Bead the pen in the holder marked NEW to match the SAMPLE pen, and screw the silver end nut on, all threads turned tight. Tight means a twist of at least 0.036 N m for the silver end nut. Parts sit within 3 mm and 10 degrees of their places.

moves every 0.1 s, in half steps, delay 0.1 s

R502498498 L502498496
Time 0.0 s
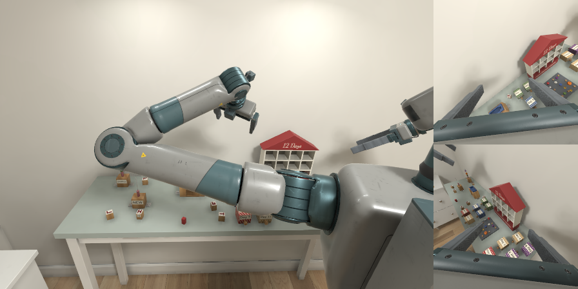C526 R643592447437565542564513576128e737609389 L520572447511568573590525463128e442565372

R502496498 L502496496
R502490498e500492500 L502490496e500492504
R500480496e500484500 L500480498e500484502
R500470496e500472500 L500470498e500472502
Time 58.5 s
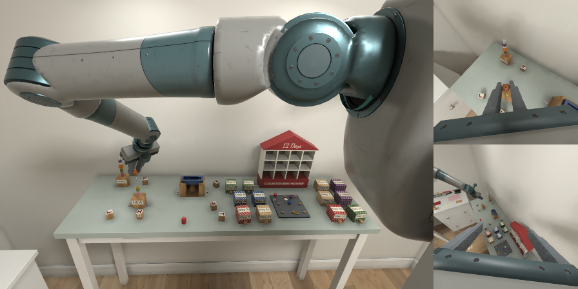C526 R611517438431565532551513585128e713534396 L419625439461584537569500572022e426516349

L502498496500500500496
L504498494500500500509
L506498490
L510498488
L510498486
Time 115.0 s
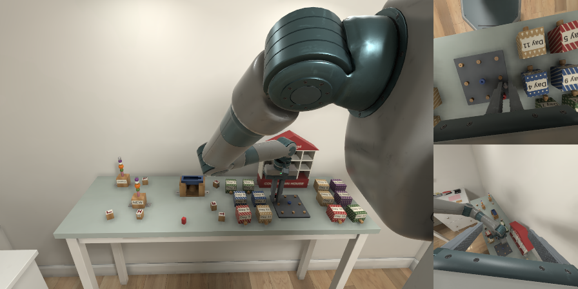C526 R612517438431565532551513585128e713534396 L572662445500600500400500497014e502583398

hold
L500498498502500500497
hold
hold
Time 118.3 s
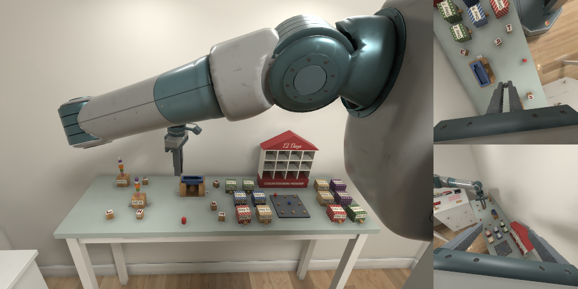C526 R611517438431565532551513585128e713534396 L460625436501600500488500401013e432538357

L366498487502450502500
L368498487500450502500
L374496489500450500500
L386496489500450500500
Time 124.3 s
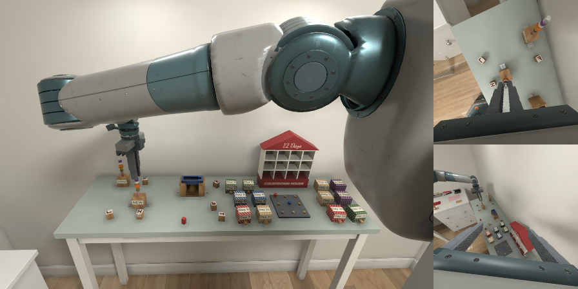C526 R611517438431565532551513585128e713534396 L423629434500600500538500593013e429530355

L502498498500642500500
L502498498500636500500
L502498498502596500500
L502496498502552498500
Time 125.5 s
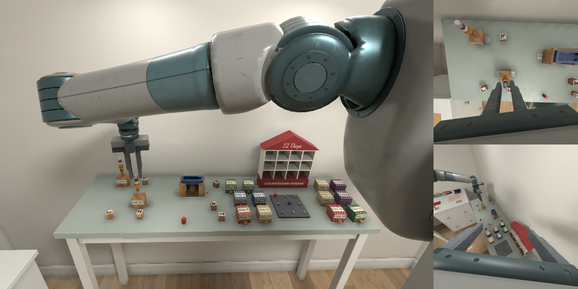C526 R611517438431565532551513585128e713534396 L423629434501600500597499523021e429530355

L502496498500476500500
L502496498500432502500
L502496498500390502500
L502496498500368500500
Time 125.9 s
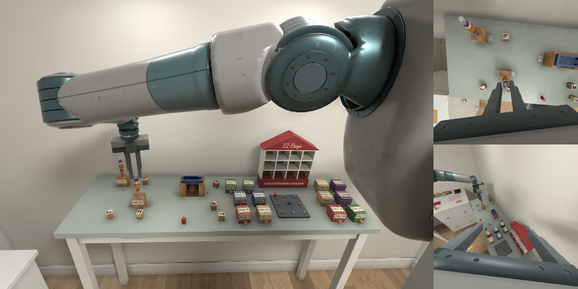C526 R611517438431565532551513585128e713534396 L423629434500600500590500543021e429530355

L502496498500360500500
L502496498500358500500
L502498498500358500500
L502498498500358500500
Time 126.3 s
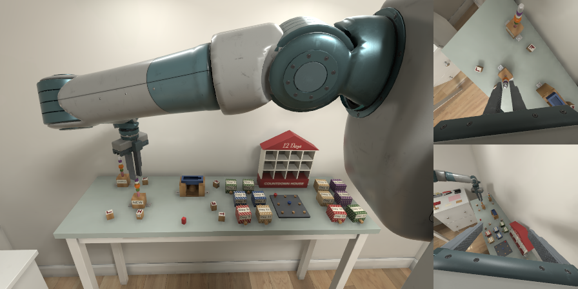C526 R611517438431565532551513585128e713534396 L422629434500600500521500598021e430531355

L502498498500358500500e502504504
L502496498500358500500
L502496498500358500500
L502496496500358500500
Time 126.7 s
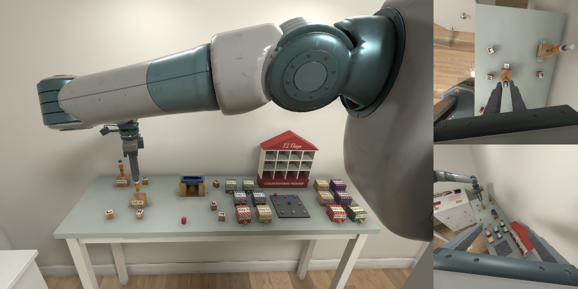C526 R611518438431565532551513585128e713534396 L423629435501600500452500588021e429530355

L500496496500358500500
L500496496498358500500
L502496498498358500500
L502498498500358500500
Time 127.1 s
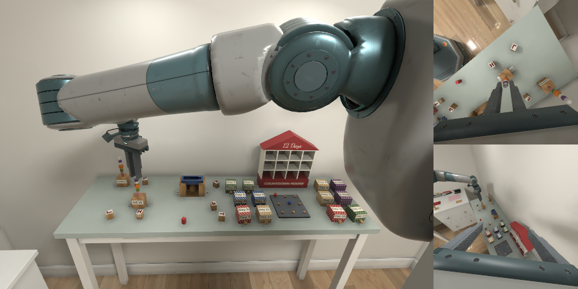C526 R611517438431565532551513585128e713534396 L422628434500600500403500524021e430531354

L502498498500358500500
L502498496500358500500
L502496496500358500500
L502496496500358500500
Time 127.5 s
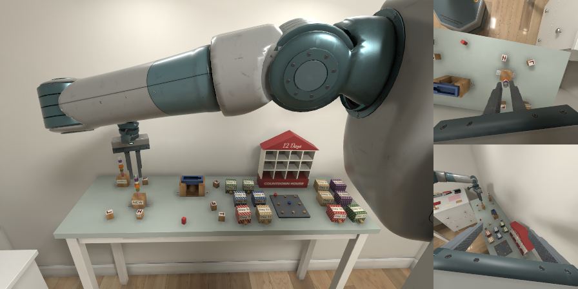C526 R611517438431565532551513585128e713534396 L422629435500600500423500437021e430532354

L502496498500358500500
L502498498500358500500
L502498496500358500500
L502498496500358500500
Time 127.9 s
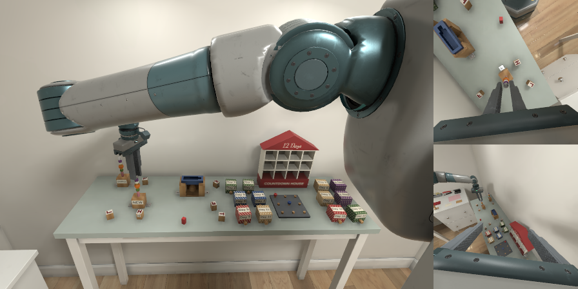C526 R611517438431565532551513585128e713534396 L422629434500600500494500400021e430534354

L502496498500358500500
L502498498500358500500
L502496498500384500500
L502498496500426500500
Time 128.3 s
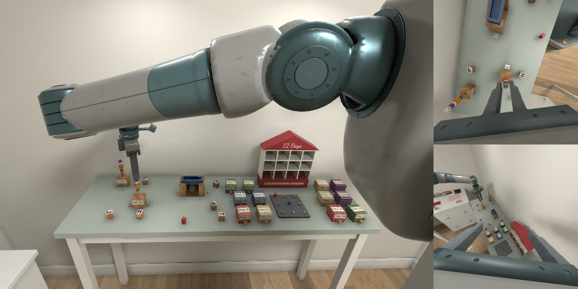C526 R611517438431565532551513585128e713534396 L422629435500600500561500421021e430535353

hold
hold
L502496498502500500496
hold
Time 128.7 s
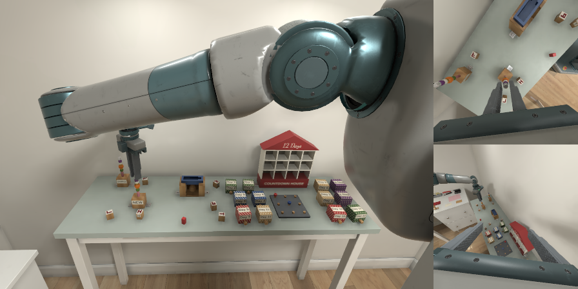C526 R611517438431565532551513585128e713534396 L423629434501600500577499436017e431536353

L500496498500500500496
hold
L502496498500500500497
hold
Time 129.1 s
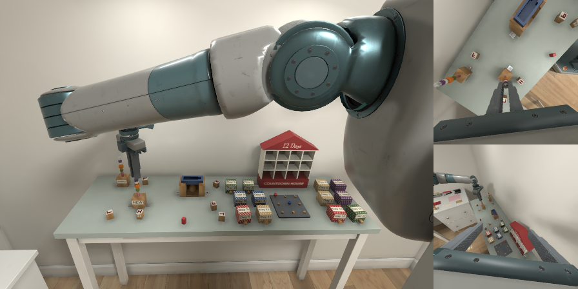C526 R611517438431565532551513585128e713534396 L422629435501600500577499436013e431536353

L502496496500526502497
L502496496500568502497
L502496496500610500497
L502496498500632500497
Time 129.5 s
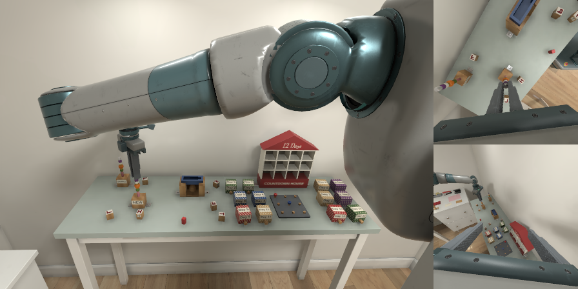C526 R611517438431565532551513585128e713534396 L422629434500600500562500421013e430535353

L502496498500640500497
L502496498502642500497
L502496496502642500497
L502496496500642500497
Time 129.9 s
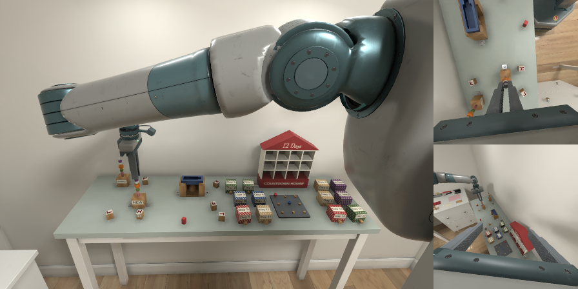C526 R611517438431565532551513585128e713534396 L422629435500600500486500401013e430534353

L502496496500642500497
L502496498500642500497
L502496498500642500497
L502498498500642500497
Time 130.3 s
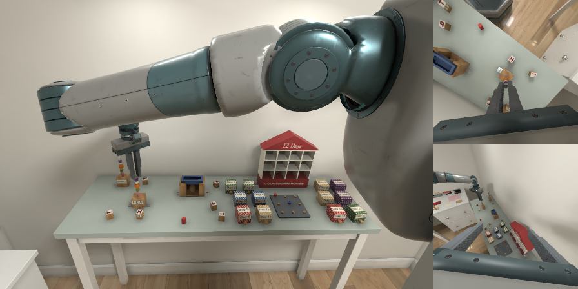C526 R611517438431565532551513585128e713534396 L422629434500600500418500443013e430533354

L502498498500642500497
L502498498502642500497
L502498498502642500497
L502496496502642500497
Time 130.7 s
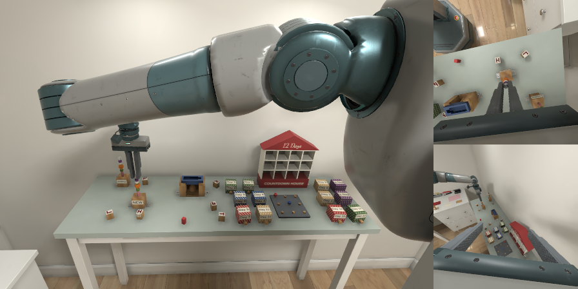C526 R611517438431565532551513585128e713534396 L422629435500600500402500521013e430532354

L502496496500642500497
L502496496500642500500
L502496498500642500500
L502496498502642500497
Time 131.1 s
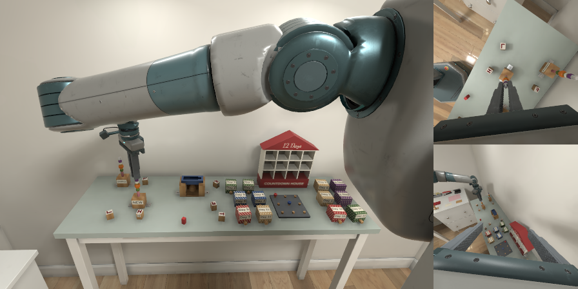C526 R611518438431565532551513585128e713534396 L422629435501600500449501586013e430531355

L502496498502642500500
L502496498502642500500
L502496498502642500500
L502496498502642500500
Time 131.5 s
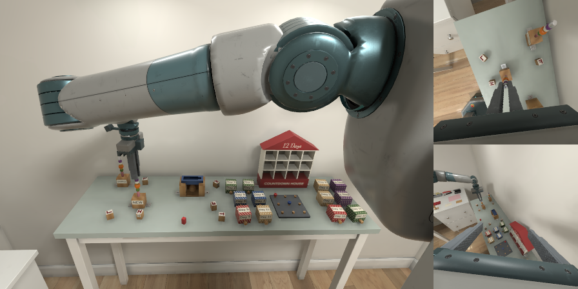C526 R611517438431565532551513585128e713534396 L422629434500600500529500596013e430531355

L502496498502642500500
L502498498502642500500
L502498498500618500500
L502496496500574500500
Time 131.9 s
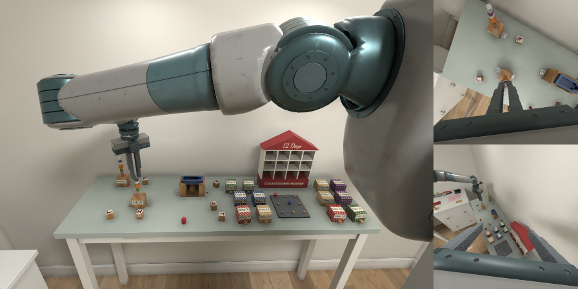C526 R611517438431565532551513585128e713534396 L422629435500600500593500537013e429530355

hold
hold
hold
hold
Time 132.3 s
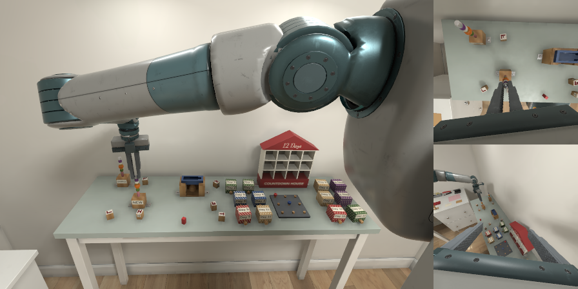C526 R611518438431565532551513585128e713534396 L422629434500600500597500523013e429530355

L502496498500500500508
hold
hold
hold
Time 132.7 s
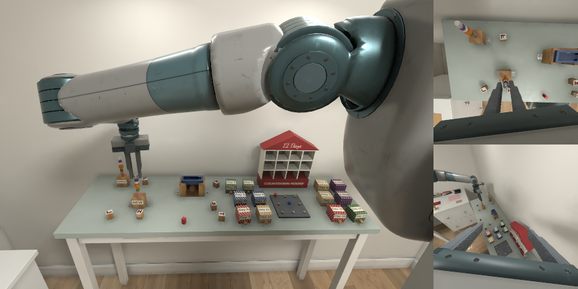C526 R611517438431565532551513585128e713534396 L422629435500600500597500523021e430530355

L502498498500474500500
L502498498500432500500e502500504
L502498498500390500500
L500496496500368500500
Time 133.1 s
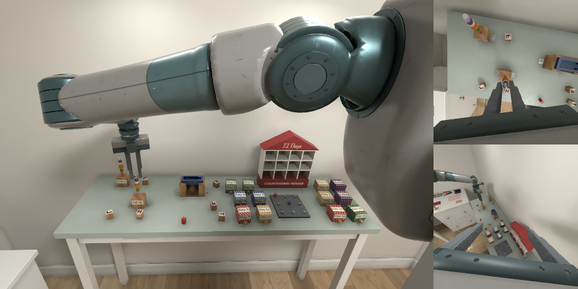C526 R611517438431565532551513585128e713534396 L423629435501600500586500551021e430530355

L502496496500360500500
L502496496500358502500
L502496498500358502500
L502498498500358500500
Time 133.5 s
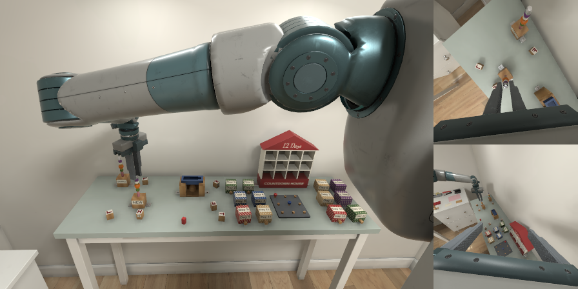C526 R611517438431565532551513585128e713534396 L422629435500600500512500599021e429530355

L502498496500358500500
L502498496500358500500
L502496496500358500500
L502496498500358500500
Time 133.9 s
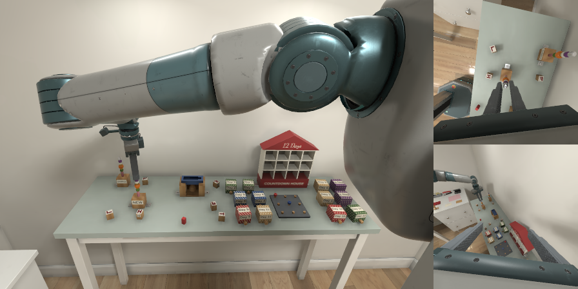C526 R611517438431565532551513585128e713534396 L422629434500600500435500576021e429530354

L502496498500358500500
L502498498500358500500
L502498498500358500500
L502498496500358500500
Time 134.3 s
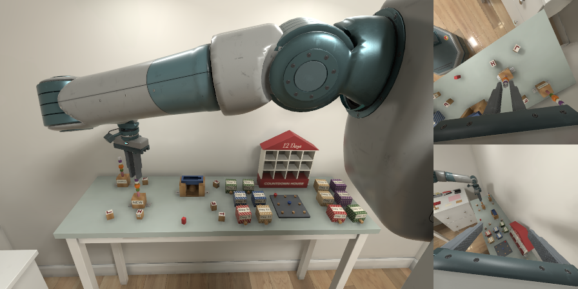C526 R611517438431565532551513585128e713534396 L422629435500600500401500514021e430531354

L502498496500358500500
L502496496500358500500
L502496498500358500500
L500496498500358500500
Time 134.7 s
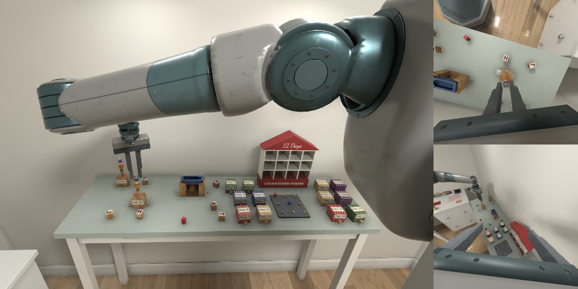C526 R611517438431565532551513585128e713534396 L423629434500600500422500437021e430533354

L500496498500358500500
L502498496500358500500
L502498496500358500500
L502498498500358500500e504508502
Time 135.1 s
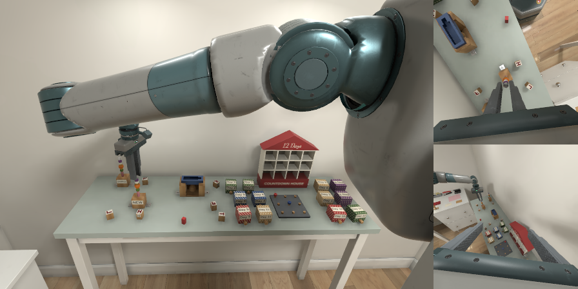C526 R611517438431565532551513585128e713534396 L422629434500600500494500400021e430534354

L502496498500358500500
L502496498502358500500
L502496496502382500500
L502498496500426500500
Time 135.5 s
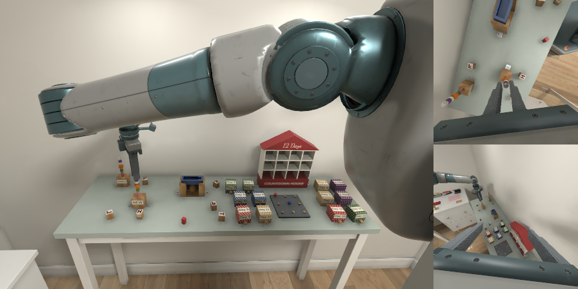C526 R611518438431565532551513585128e713534396 L422629435500600500567500426021e430534353

L502496498500468500500
hold
L502498498500500500496
hold
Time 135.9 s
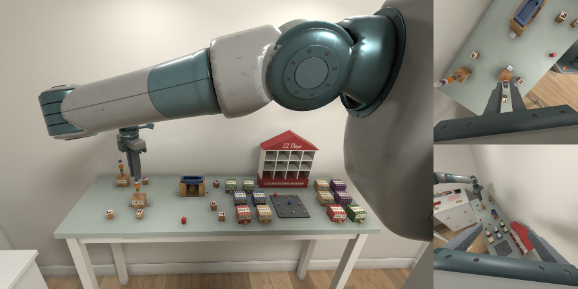C526 R611518438431565532551513585128e713534396 L422629435500600500577500436021e430535353

hold
L500496496500500500496
hold
L500496496500500500497
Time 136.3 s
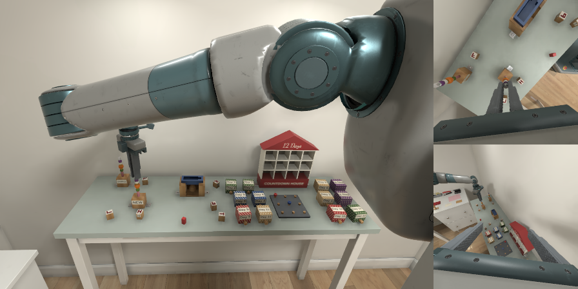C526 R611517438431565532551513585128e713534396 L422629435501600500577499436013e430535354

L502496498
L502496498502500502497
L502496498502524502497
L502496496502568500497
L502496496500610500497
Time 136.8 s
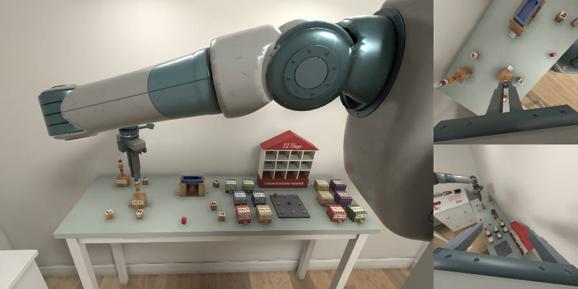C526 R611517438431565532551513585128e713534396 L422629435500600500568500427013e430534353

L502496496500632500497
L502496498500640500497
L502496498500642500500
L502496498500642500497
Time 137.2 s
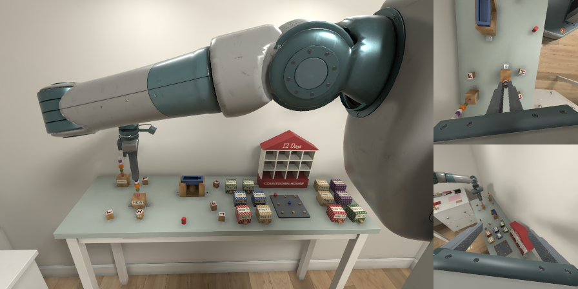C526 R611517438431565532551513585128e713534396 L422629434500600500507500400013e430534354

L502496498500642500500
L502496496500642500500
L502496496502642500500
L502496496502642500500
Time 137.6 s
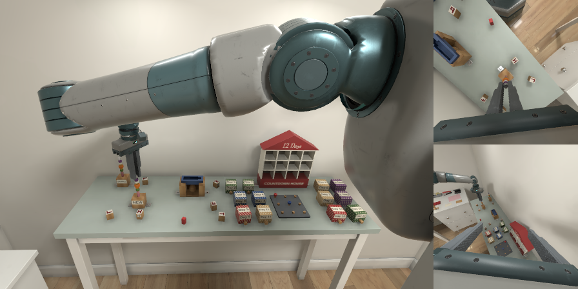C526 R611517438431565532551513585128e713534396 L422629434500600500431500427013e430533354

L502496498502642500500
L502496498500642500497
L502496498500642502500
L502496498500642502500
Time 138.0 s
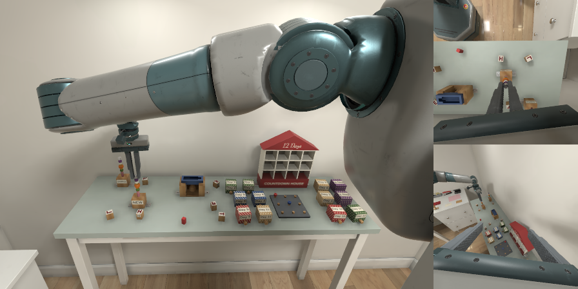C526 R611517438431565532551513585128e713534396 L422629434501600500400501501013e430532354

L502496498502642500500
L502496498500642500500
L502496496500642500500
L502496496502642500500
